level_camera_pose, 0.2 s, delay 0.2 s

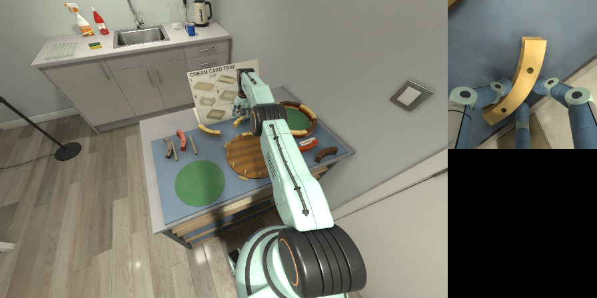R 103 657 735, 0 100 -1, -60 1 80, 29, tips 0 -23 147, 20 12 147, -19 11 147. Base. Head -22 53. Camera 696, 0 80 60, 100 0 0
R526664434500600499440501580029t500500500i500500500m500500500 B500500500 E500500

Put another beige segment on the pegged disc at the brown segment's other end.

R527656430500600499450501587012t500503498i498498499m504497499
